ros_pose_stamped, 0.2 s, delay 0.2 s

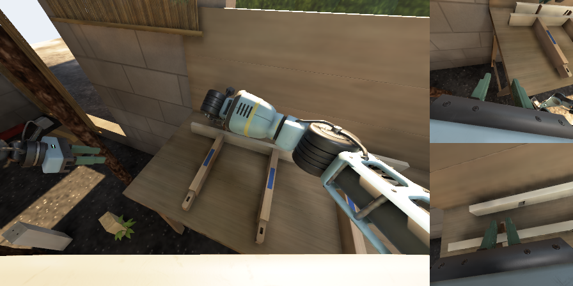R 702 -48 115, 60 -24 -77, -38 -92 -1, 19. L 476 394 144, 49 -51 -71, -71 -70 1, 46. Base. Head 0 48. Camera 184 0 530, 67 0 -74, 0 -100 0
right_pose: {position: {x: 0.7020, y: -0.0478, z: 0.1148}, orientation: {x: 0.922, y: -0.184, z: 0.336, w: 0.064}}
right_gripper: {position: 0.0193}
left_pose: {position: {x: 0.4763, y: 0.3940, z: 0.1437}, orientation: {x: 0.854, y: -0.355, z: 0.350, w: 0.151}}
left_gripper: {position: 0.0457}
base: {forward: 0.0000, left: 0.0000, turn_left: 0.000}
head: {pan: -0.002, tilt: 0.839}

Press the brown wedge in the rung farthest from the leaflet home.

right_pose: {position: {x: 0.7026, y: -0.0481, z: 0.1147}, orientation: {x: 0.921, y: -0.185, z: 0.336, w: 0.064}}
right_gripper: {position: 0.0003}
left_pose: {position: {x: 0.4761, y: 0.3941, z: 0.1434}, orientation: {x: 0.854, y: -0.355, z: 0.350, w: 0.151}}
head: {pan: -0.003, tilt: 0.839}
